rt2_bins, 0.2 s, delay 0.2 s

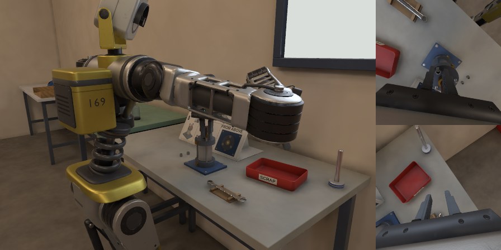R 362 -375 199, 37 -18 -91, -44 -90 0, 32. L 379 -46 145, 0 0 -100, -29 96 0, 20. Base. Camera -364 -765 473, 64 72 -26, 74 -67 -2

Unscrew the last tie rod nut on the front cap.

0 128 128 128 128 128 128 180 128 128 127 128 128 139 255 128 128 128
